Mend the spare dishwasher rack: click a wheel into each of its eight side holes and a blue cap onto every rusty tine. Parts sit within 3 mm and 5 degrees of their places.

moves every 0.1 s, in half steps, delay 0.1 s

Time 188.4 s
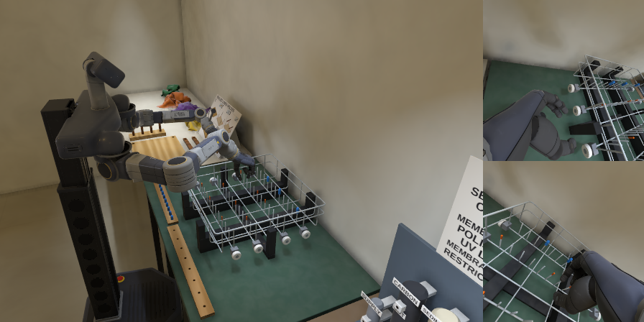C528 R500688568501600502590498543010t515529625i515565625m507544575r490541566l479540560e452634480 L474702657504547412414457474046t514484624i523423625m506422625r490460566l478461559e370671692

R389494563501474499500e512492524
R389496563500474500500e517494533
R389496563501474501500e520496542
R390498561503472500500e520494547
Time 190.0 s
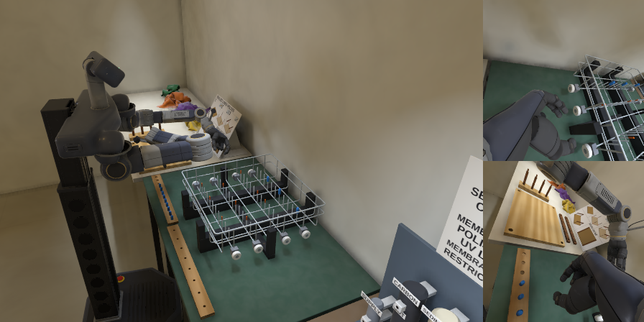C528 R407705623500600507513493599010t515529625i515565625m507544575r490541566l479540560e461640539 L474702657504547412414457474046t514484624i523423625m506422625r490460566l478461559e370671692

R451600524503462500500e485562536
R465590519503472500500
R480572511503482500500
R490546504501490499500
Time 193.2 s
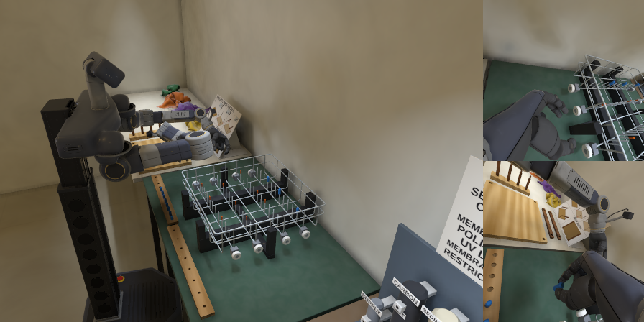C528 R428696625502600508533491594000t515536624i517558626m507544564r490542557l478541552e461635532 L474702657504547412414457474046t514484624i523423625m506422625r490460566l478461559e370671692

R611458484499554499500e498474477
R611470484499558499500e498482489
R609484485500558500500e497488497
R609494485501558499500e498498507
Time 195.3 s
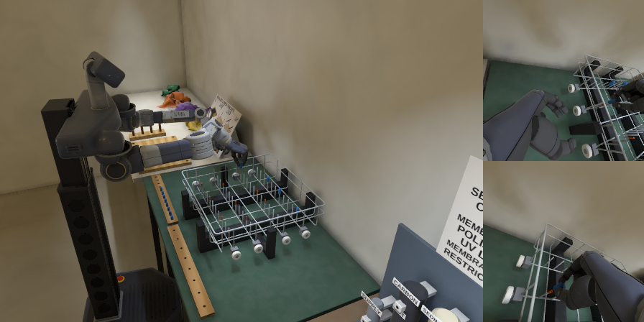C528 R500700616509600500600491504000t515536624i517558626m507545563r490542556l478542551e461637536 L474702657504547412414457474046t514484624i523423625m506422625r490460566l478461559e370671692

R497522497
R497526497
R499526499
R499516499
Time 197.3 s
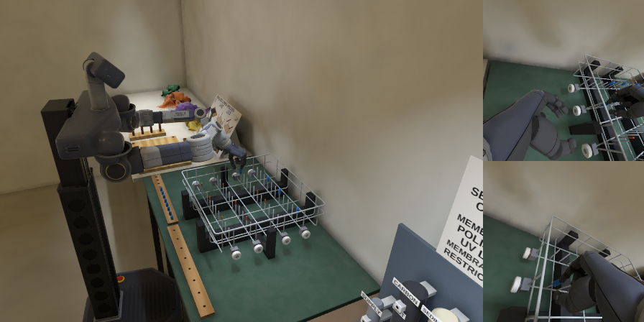C528 R497704615501600500600499504008t515530625i515563625m506544571r490539563l478540557e461640536 L474702657504547412414457474046t514484624i523423625m506422625r490460566l478461559e370672692

R493536493i500501500r500501501
Rm500500502r500501501
Rl500499501
R492532494r500500501
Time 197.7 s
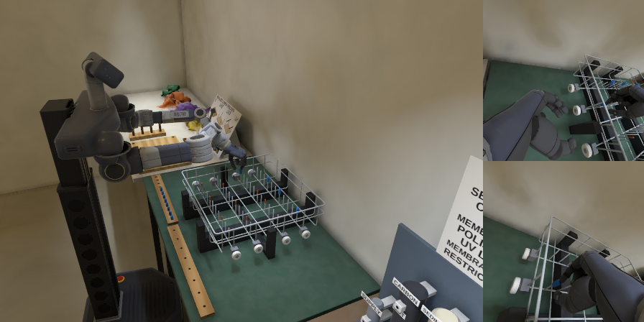C528 R497705615503600501600497504008t515530625i516563624m506544573r490540565l479540558e461640535 L473702657504547412413457474046t514484624i523423625m506422625r490460566l478461559e370672692

R492528494t500499500i499503502
R492510497i499504502
R492492500498498507500
R483476499500496506500t500499500i499503501e499480499
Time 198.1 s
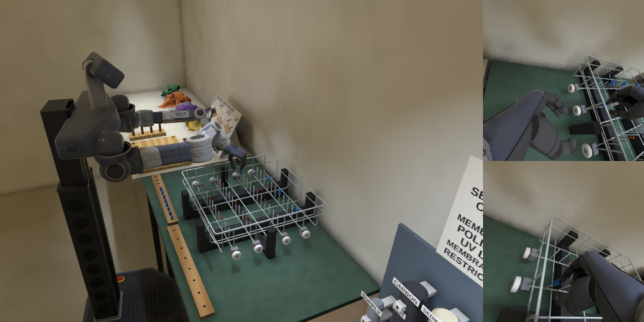C528 R496704615502600500600498505010t515529625i515565626m506544574r490540566l478539559e461640536 L474703657504547412414457474046t514484624i523423625m506422625r490460566l478461559e370672692

R470460498500492503500
R452450498500484500500i500499499
R438450501501476499500
R422454502501466499500
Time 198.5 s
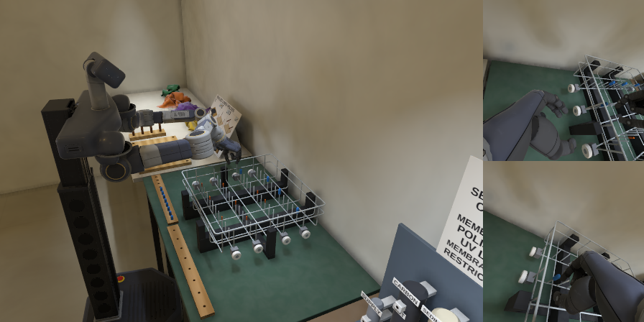C528 R487694616501600501599499517011t515529625i515565625m506544574r490540566l478539559e461634532 L474702657504547412413457474046t514484624i523423625m506422625r490460566l478461559e370671692

R407460502501456499500e500472470
R398470502503448500500e500476467
R392480502503444500500e501490472
R392490502503444497500e502500479
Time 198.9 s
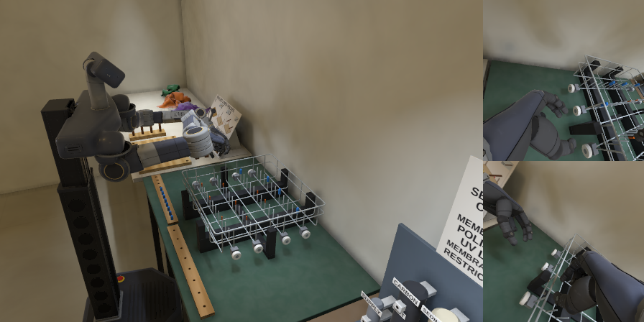C528 R465688617501600503585498552011t515529625i515565625m506544574r490540566l478539559e461629525 L474702657504547412414457474046t514484624i523423625m506422625r490460566l478461559e370671692

R394498503503442497500e503506483
R394510503503442500500e503512492
R392520502503444500500e504520499
R390534502503444500500e505528509
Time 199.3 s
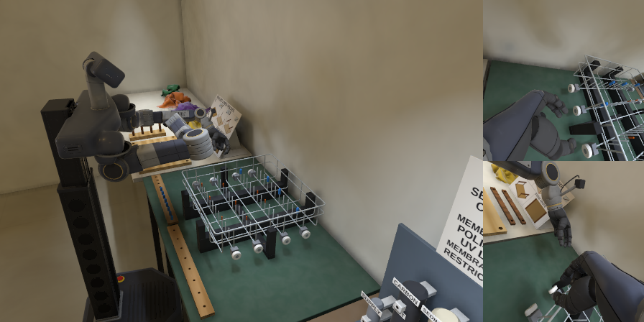C528 R444689619502600505559495581011t515529625i515565625m506544574r490540566l478539559e462630523 L474702657504547412414457474046t514484624i523423625m506422625r490460566l478461559e370671692

R391550503503444500500e507538516
R398564502503448497500e505546526
R405576501503452497500e503552530
R412584503503456500500e500560533
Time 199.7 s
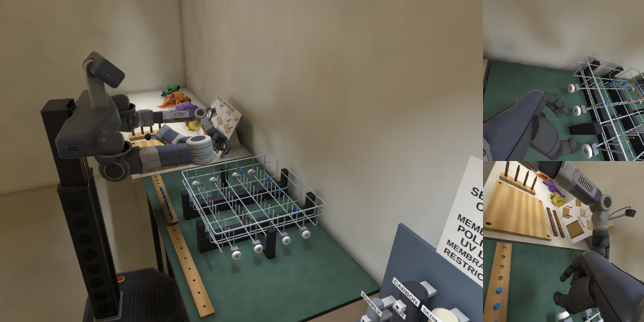C528 R421701620501600507521493597011t515529625i515565625m506544574r490540566l478539559e463637527 L474702657504547412414457474046t514484624i523423625m506422625r490460566l478461559e370671692

R419588501503462500500e496562537 Le501502499
R429586500501466499500
R442584499501472499500
R460572499503482500500
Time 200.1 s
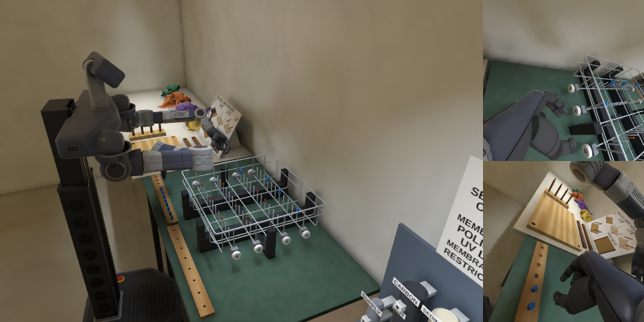C528 R403723621499600508490492599011t515529625i515565625m506544574r490540566l478539559e461654537 L474702657504547412414457474046t514484624i523423625m506422625r490460566l478461559e370672692

R476554498501490501500
R490530498500494500500
hold
hold
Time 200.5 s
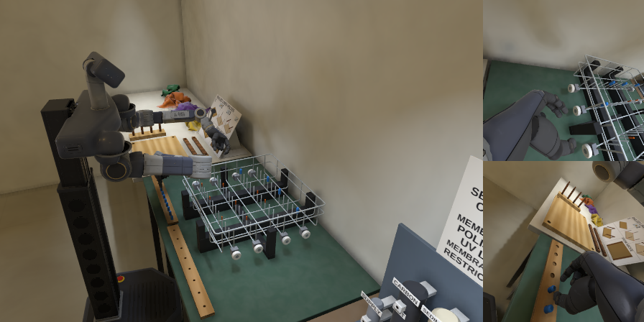C528 R400731621498600509485491598011t515529625i515565625m506544574r490540566l478539559e460661538 L474702657504547412414457474046t514484624i523423625m506422625r490460566l478461559e370672692

R499498499
R499500499
R496510498e497504506
R494522500e494512508
R494526500
R496526498t500505500i500496500
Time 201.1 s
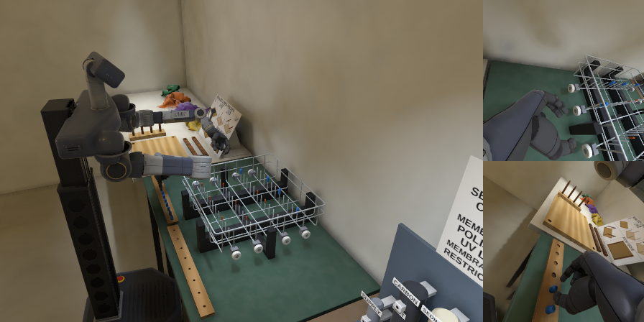C528 R399734621499600509485491598011t515529625i515565625m506544574r490540566l478539559e459663539 L474702657504547412414457474046t514484624i523423625m506422625r490460566l478461559e370672691

R497518497
R500510497t500505500i501495500
R500506497t500505500i501495500
Rt500505500i501496500
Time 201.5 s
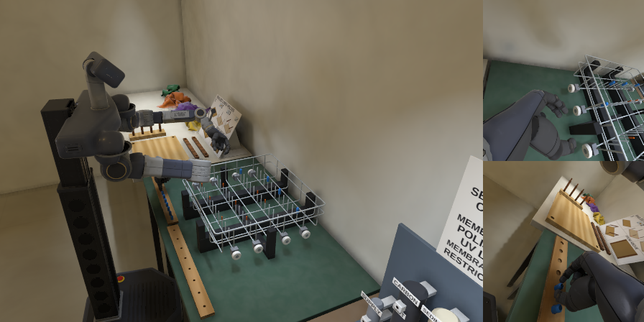C528 R399738621498600509485491598003t515534625i516560625m506544574r490540566l478539559e458666539 L474702657504547412414457474046t514484624i523423625m506422625r490460566l478461559e370672691

Rt500505500i500495500
Rt500503499i500497499
Rt501507497i501493497m500500498r500501498l501500498
R499496499t501510496i502490496m500500497r500500497
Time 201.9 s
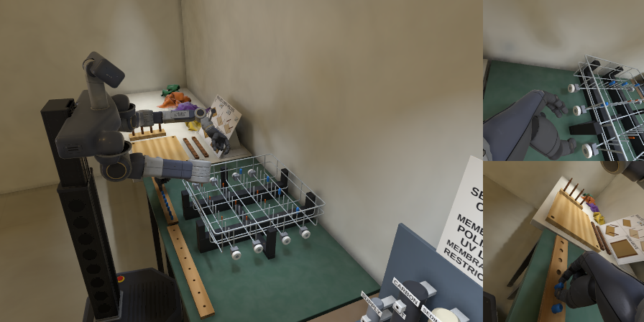C528 R399738621498600509485491598001t515536625i516559626m506544574r490540566l478539559e458666539 L474702657504547412414457474046t514484624i523423625m506422625r490460566l478461559e370672691

R500480497500502500500m500500497l501501497
R502458496500504500500t501511497m500500497r500500497
R507438493500508500500t501510497m500500497r500500497l501500498e510458496
R516424491500514500500m500500497l500500498e512448492
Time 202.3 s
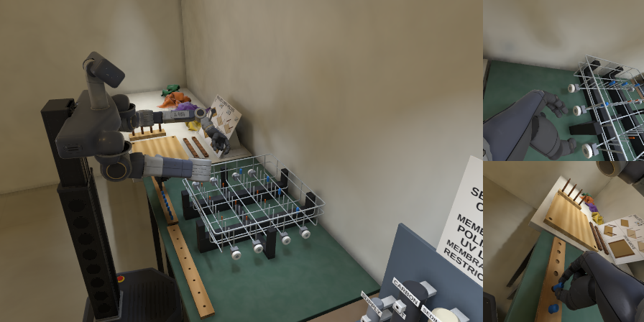C528 R399733621498600509486491599000t515536624i516558625m506544571r490540563l479540556e459663538 L474702657504547412414457474046t514484624i523423625m506422625r490460566l478461559e370672691

R526410487500522500500m500500497r500500497l500500498e513444482
R534400484500530500500e511442479
R546396479500538500500m500500497r500501497l500501498e509438475
R556398472500544500500e507438466 Le503500500
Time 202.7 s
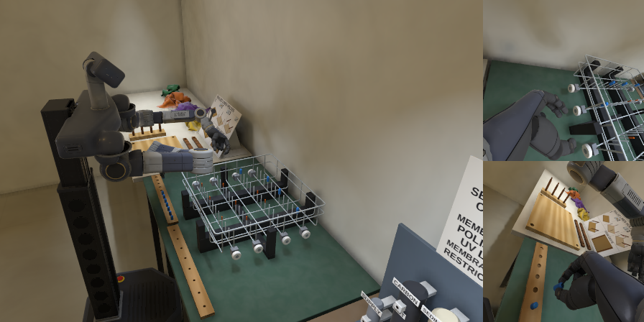C528 R407711618500600509507491599000t515537624i516558625m506544567r490540559l479540554e462648533 L474702657504547412414457474046t514484624i523423625m506422625r490460566l478461559e370672691

R573410467500548500500e504444455
R588426462500550500500m500500497r500501499l500501498e505454441
R601446455499548499500e502464429
R608462454499546499500e500476426
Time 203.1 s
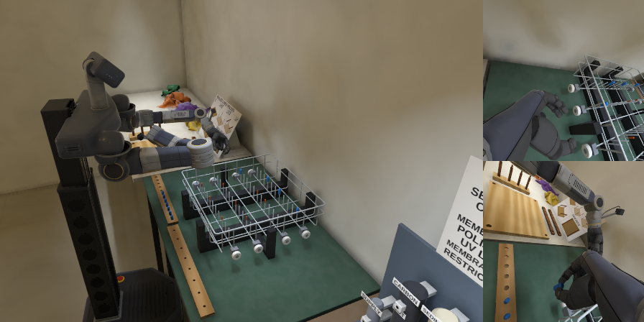C528 R421694612503600509538491592000t515537624i516558625m506544565r490541557l478541552e463639524 L474702657504547412414457474046t514484624i523423625m506422625r490460566l478461559e370672692

R612474453500546500500t502510497m500501499r499501499e495486428
R612482453500544500500e492490433
R613490452500542500500e489496439
R613496452499540499500e491500443
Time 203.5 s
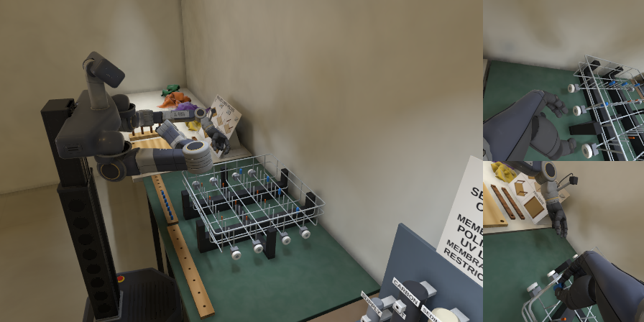C528 R446688602505600507567491574000t515537624i516558625m506545562r490542556l478542551e462635508 L474702657504547412414457474046t514484624i523423625m506422625r490460566l478461559e370672692

R613500452499538499500e490502452
R612504450500538500500e490504460
R611506451500538500500e493508469
R609508453499536499500e495508480
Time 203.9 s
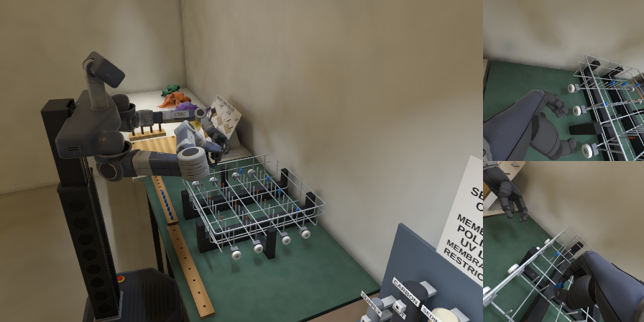C528 R472688591507600505586492550000t515536624i516558625m507545562r490542556l478542551e460635497 L474702657504547412414457474046t514484624i523423625m506422625r490460566l478461559e370672692

R603512455500534497500e498510489
R599514457500532497500e500512497
R593520459500530500500e501512499
R586522463500526500500
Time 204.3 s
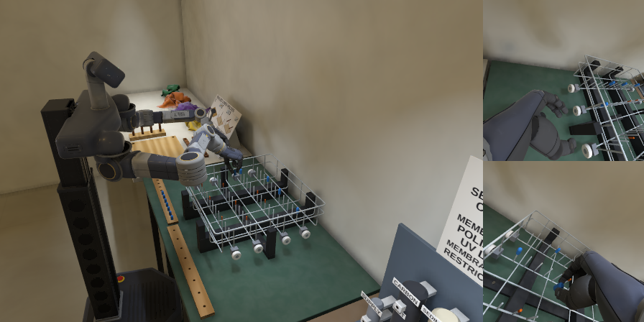C528 R496690581508600502596492526000t515536624i516558625m507545562r490542556l478542551e459637493 L474702657504547412414457474046t514484624i523423625m506422625r490460566l478461559e370672692

R573524467500522497500
R562526472500518497500
R547526478499512499500
R536524483500508500500
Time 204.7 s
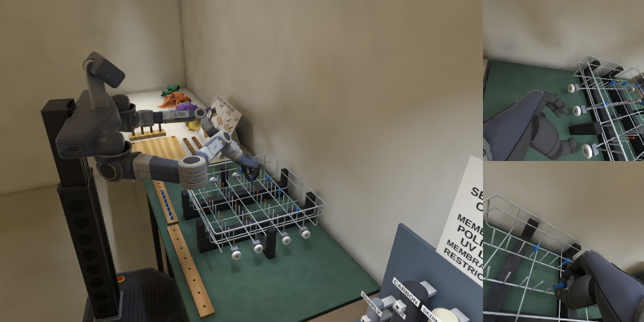C528 R513696573508600501599492508000t515536624i516558625m507545562r490542556l478542551e459642494 L474702657504547412414457474046t514484624i523423625m506422625r490460566l478461559e370672692

R519512491501506499500e501502504
Re501496504
R496498498
hold
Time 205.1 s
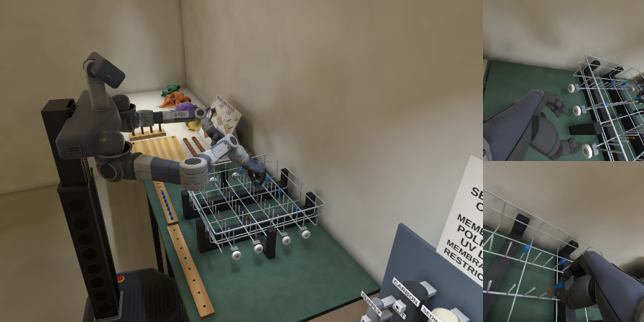C528 R518700571508600500600492504000t515536624i516558625m507545562r490542556l478542551e460643495 L474702657504547412414457474046t514484624i523423625m506422625r490460566l478461559e370672692

hold
hold
R499508499499500501500
R499516499
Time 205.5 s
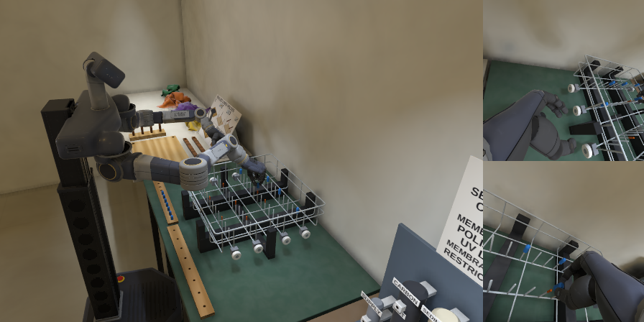C528 R518700571508600500600492504000t515536624i516558625m507545562r490542556l478542551e460643495 L474702657504547412414457474046t514484624i523423625m506422625r490460566l478461559e370672692

R499520499500500503500
R499522499
R499526499
R499526499
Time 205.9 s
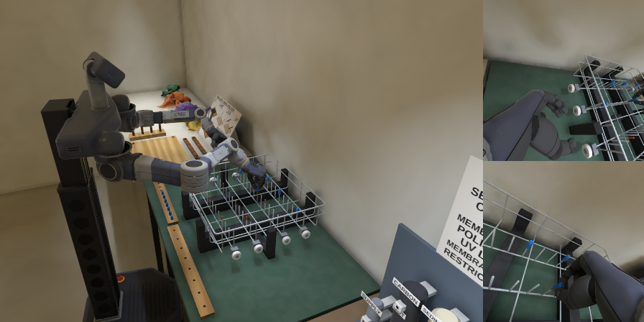C528 R518706571507600500600493504000t515536624i516558625m507545562r490542556l478542551e460647496 L474702657504547412414457474046t514484624i523423625m506422625r490460566l478461559e370672692

R499518499
hold
hold
hold
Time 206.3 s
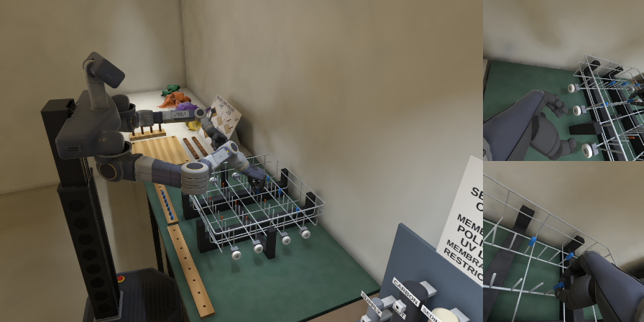C528 R518708572507600500600493504000t515537624i516558625m507545562r490542556l478542551e460648496 L474702657504547412414457474046t514484624i523423625m506422625r490460566l478461559e370672692

R499498496t501505499i500495499
R499496496t499500500i500500501
Rt500498500i500501500
R497496497t500497500i500503500
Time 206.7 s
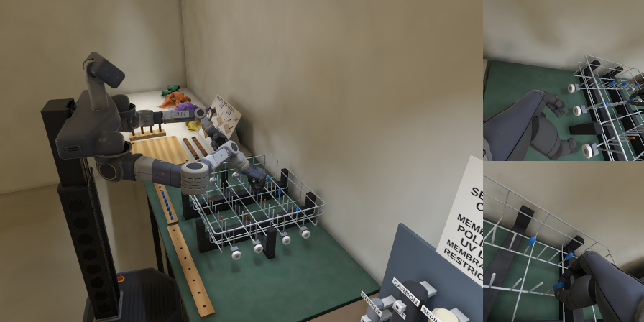C528 R518708571507600500600493504002t515535625i516559626m507545562r490542556l478542551e460648496 L474702657504547412414457474046t514484624i523423625m506422625r490460566l478461559e370672692

R496484498500500503500t500497500i500504499e501488501
R493474498501500507500e501480504 Le503498500
R486476500500500508500t500497500i500502500m500500502r500498503l500499501
R479486498500500508500i499501500m500499507r500498506l501498505
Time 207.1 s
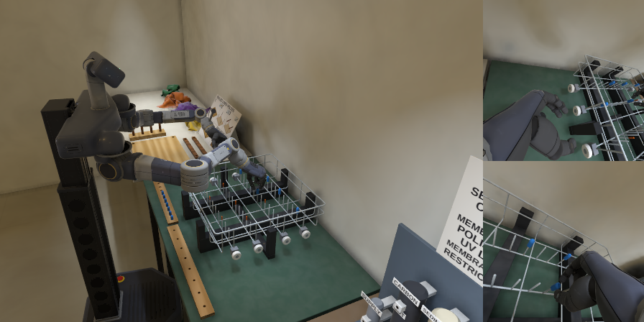C528 R517704571503600500600497504007t515532625i516563625m507545562r490542556l478542551e460645496 L474702657504547412414457474046t514484624i523423625m506422625r490460566l478461559e370671692

R485496498500498506500m500497507r500500505l500499504
R492506497m500500505r500500503l500499503
R496514496m500500502r500500502l500500502
R495522494m500500502r500500502
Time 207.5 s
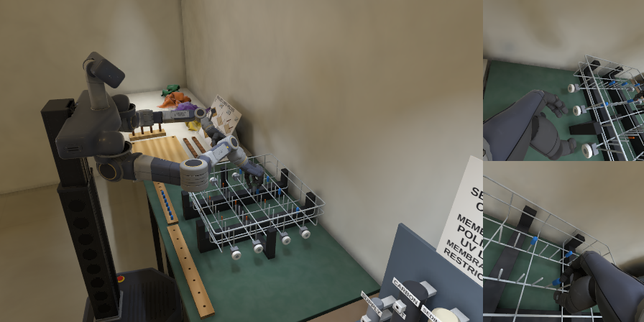C528 R515704571501600500600499505008t515530625i515563625m507544569r490541562l478540555e460645495 L474702657504547412414457474046t514484624i523423625m506422625r490460566l478461559e370671692

R495530491m500500502r500500502l501500502
R495538491i500501501m500500502r500500502
R495538491m500500502r500500502l500500502
Ri499502502m500500502l500500502
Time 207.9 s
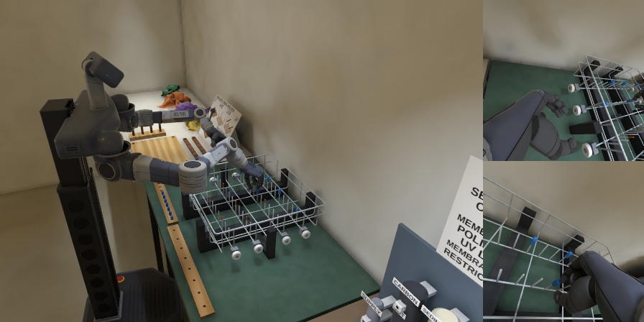C528 R515704571503600501600497505007t515530625i516561624m507544571r490541564l479540557e460646495 L473702657504547412413457474046t514484624i523423625m506422625r490460566l478461559e370671692

Ri499503502m499500502
hold
R490534493t500498500i499506502m500500501
R493516496i499507502
R492496500t500499500i498508502r500499501e503488509 Le500500500
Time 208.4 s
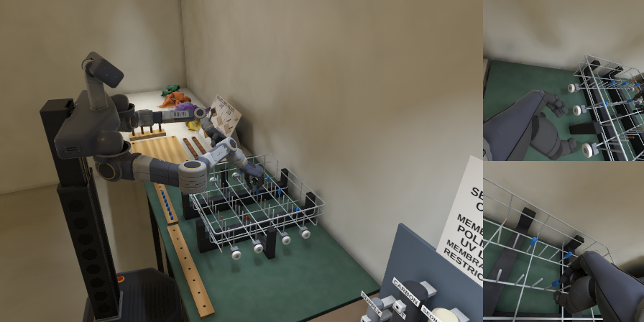C528 R515704571503600501600497505008t515529625i516562625m506543574r490541565l478540559e460646495 L473702657504547412413457474046t514484624i523423625m506422625r490460566l478461559e370672692

R480480505498498504500e500478503
R466464510500492503500
R446456515501486501500i500498500
R431456520501482499500i501497499
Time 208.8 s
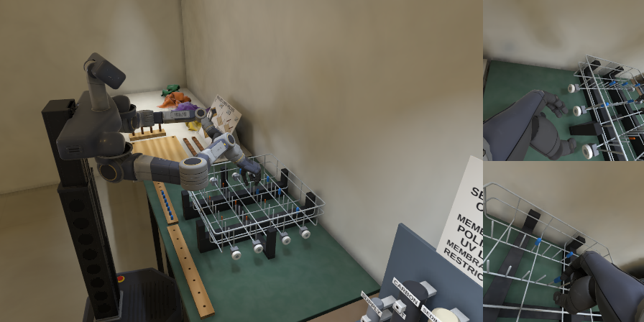C528 R510699573500600500600500509012t515529625i514568627m507543574r490540566l478540559e460643495 L474702657504547412414457474046t514484624i523423625m506422625r490460566l478461559e370672692

R418462527501478499500
R410468532500474500500i500498499e499482499
R400474536500470500500e500482503
R390478537503466500500e500486506
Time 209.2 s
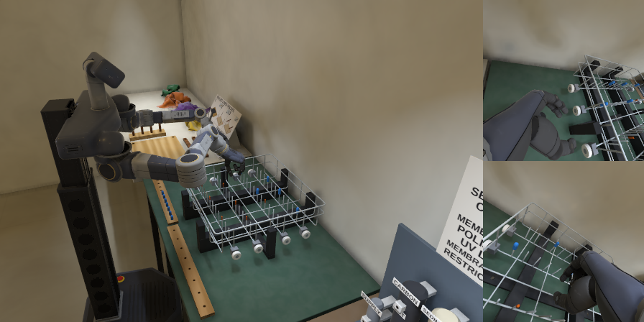C528 R491691580501600501596499527010t515529625i515565625m507543574r490540566l478540559e459638493 L474702657504547412414457474046t514484624i523423625m506422625r490460566l478461559e370672692

R381482540503464500500e502490511
R377486541501462499500e506490524
R375492542501460499500e510498534
R374496544503460500500e511496544
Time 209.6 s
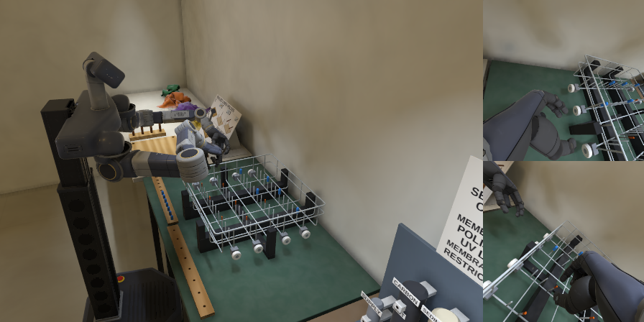C528 R461687591502600503583497556010t515529625i515565625m507543574r490540566l478540559e460635498 L474702657504547412414457474046t514484624i523423625m506422625r490460566l478461559e370671692

R373500542501458501500
R373504542503456500500
R375512542503454500500e509512574
R377524541501452499500e507510578
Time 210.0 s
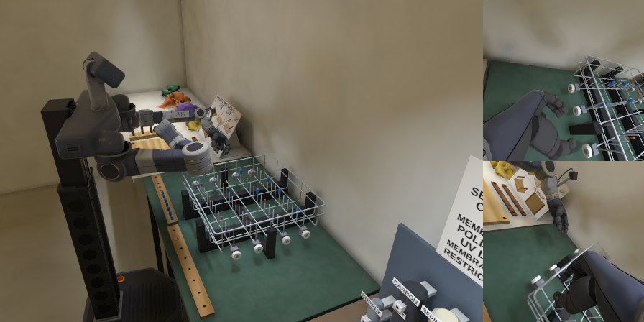C528 R437688600501600505563495578010t515529625i515565625m507543574r490540566l478540559e462635508 L474702657504547412414457474046t514484624i523423625m506422625r490460566l478461559e370672692

R381540540503448497500e503524579
R391558536504442499500e499542566
R414584528503440500500e500558541
R440606518503442500500e501568516 Le504498499
